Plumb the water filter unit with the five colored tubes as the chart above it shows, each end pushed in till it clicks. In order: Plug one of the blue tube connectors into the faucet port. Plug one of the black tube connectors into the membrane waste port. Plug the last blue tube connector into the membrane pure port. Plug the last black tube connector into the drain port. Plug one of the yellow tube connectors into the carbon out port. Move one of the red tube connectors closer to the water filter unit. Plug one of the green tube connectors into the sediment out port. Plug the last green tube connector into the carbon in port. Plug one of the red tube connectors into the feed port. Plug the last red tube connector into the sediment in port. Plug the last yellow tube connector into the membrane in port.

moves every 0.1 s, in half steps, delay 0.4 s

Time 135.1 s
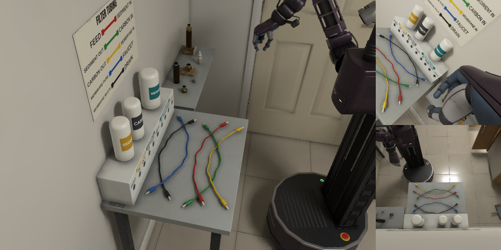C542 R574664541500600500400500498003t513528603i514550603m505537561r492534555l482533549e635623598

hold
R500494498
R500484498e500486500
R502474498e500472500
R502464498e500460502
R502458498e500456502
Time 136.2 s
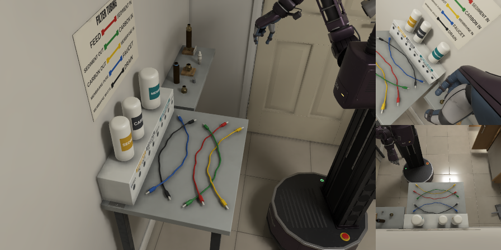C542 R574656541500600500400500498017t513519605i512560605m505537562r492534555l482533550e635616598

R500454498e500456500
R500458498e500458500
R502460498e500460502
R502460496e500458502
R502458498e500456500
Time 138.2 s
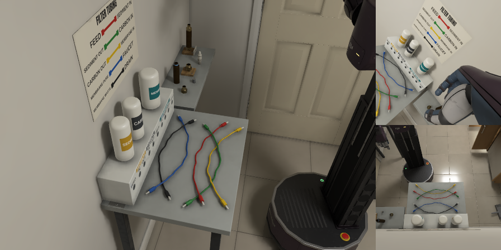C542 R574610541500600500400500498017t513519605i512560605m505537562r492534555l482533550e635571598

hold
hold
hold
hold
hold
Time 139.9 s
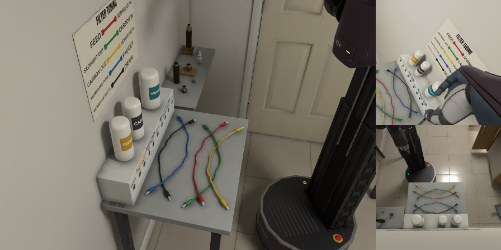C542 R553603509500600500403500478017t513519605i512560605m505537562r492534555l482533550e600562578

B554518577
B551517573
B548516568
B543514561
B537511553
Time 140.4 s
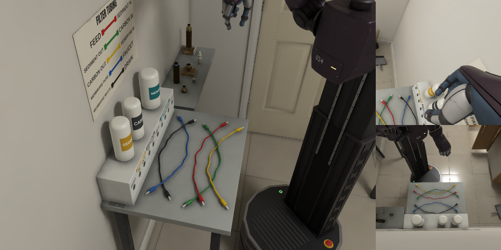C542 R534604459500600500413500451017t513519605i512560605m505537562r492534555l482533550e560562538

B530509544
B524507534
B516505523
B508502512
hold
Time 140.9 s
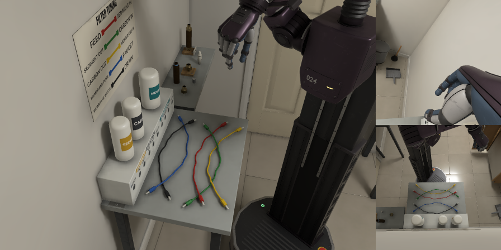C542 R531604410500600500429500430017t513519605i512560605m505537562r492534555l482533550e534562492

hold
hold
hold
hold
hold
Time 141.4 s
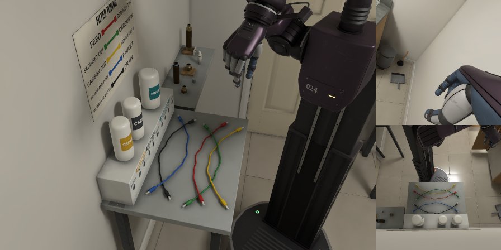C542 R532603400500600500433500426017t513519605i512560605m505537562r492534555l482533550e532562484

hold
hold
hold
hold
hold
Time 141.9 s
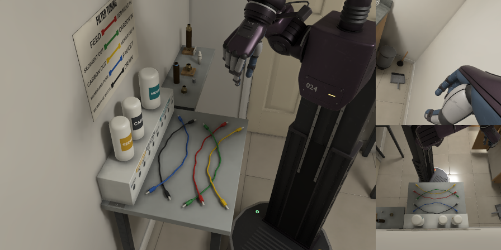C542 R532603400500600500433500426017t513519605i512560605m505537562r492534555l482533550e532562484

R503502497500498500500
R498510496503496500500
R493518496506490500500
R485528496507486501500
R481540494510480501500e465530492
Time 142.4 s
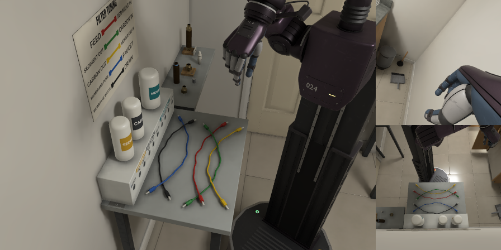C542 R532603400500600500433500426017t513519605i512560605m505537562r492534555l482533550e531562484

R478550492512476502500e458540488
R474560494513472500500e453548487
R470572495513468500500e451556490
R467582498513464500500e448566493
R463594503516462500500e447576494
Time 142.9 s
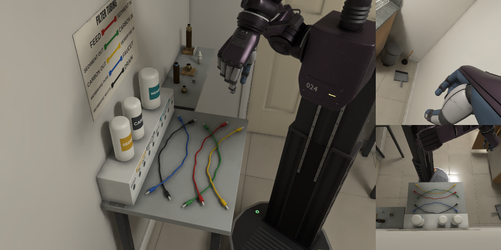C542 R529609399500600505441504420017t513519605i512560605m505537562r492534555l482533550e527566482

R461604509516458500500e449584499
R459616515514456502500e451592506
R459624523513456503500e456596515
R460632535513454503500e461602522
R464638546515452504500e469604531
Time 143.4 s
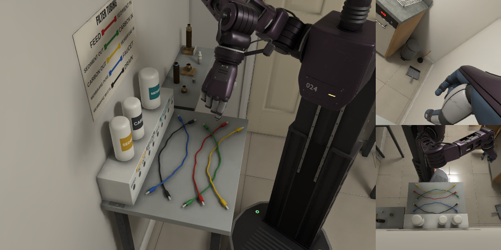C542 R521628399497599517466515407017t513519605i512560605m505537562r492534555l482533550e514581479

R467644558513452506500e478604539
R469646571513450506500e487602547
R473646585515450507500e493594557
R479648600516448509500
R487642612516448509500e513580571
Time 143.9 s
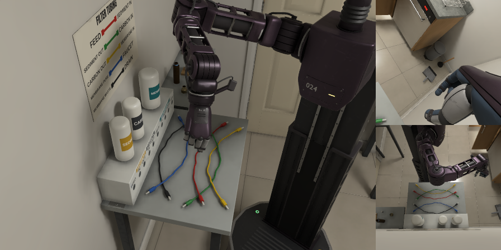C542 R509661407486596526505527404017t513519605i512560605m505537562r492534555l482533550e504606483

R492634624519448508500e519572576
R496624638521446510500e527560580
R502610643522444508500e529542577
R507598650523444507500e532528577
R510584652525442505500e533516572
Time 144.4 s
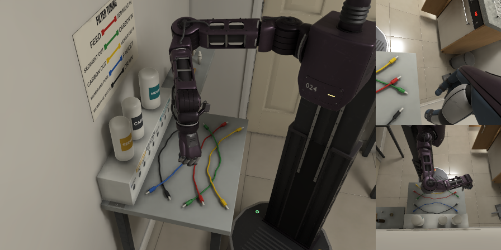C542 R501699429468591528543540419017t512519605i512560605m505537562r492534555l482533550e503629497

R514568653526442504500e533504567
R515550649527442502500e531492560
R516536642527442499500e529484556
R515524634525444495500
R516514626525448495500
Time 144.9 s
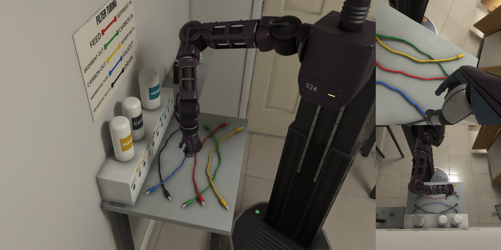C542 R501728470448582523573557462017t512519605i512560605m505537562r492534555l482533550e512639520

R515504612524450494500
R515498599523454491500
R513494587521458491500
R509492576518462491500
R508490562515468492500
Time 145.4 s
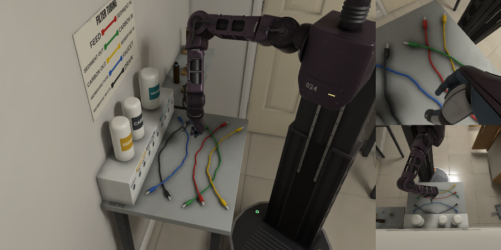C542 R504735505441579513580558514017t512519605i512560605m505537562r492534555l482533550e518633532

R507490548514474493500
R504490535511480493500
R505492522507486495500
R504496511504494498500
hold
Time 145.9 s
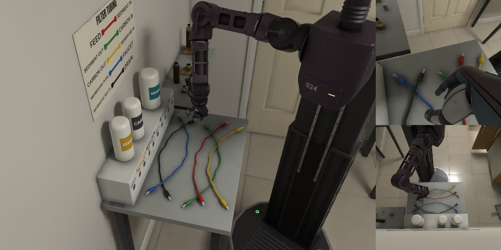C542 R507734524443582506574548547017t512519605i512560605m505537562r492534555l482533550e520628535

hold
R500498497
hold
E496500
R501500498 E477502
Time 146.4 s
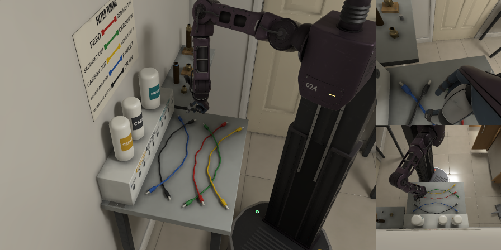C542 R508732529445584505570543557017t512519605i512560605m505537562r492534555l482533550e521626536

E446505
E412509
E386511
E377512
E385511
E410509
E446505
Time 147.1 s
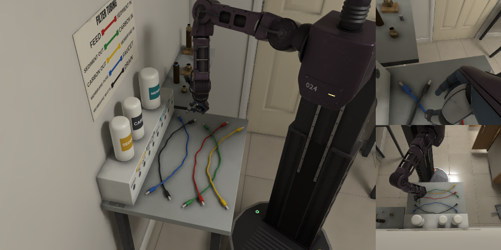C542 R507733529445584505570543557017t512519605i512560605m505537562r492534555l482533550e521626536

hold
hold
hold
hold
hold
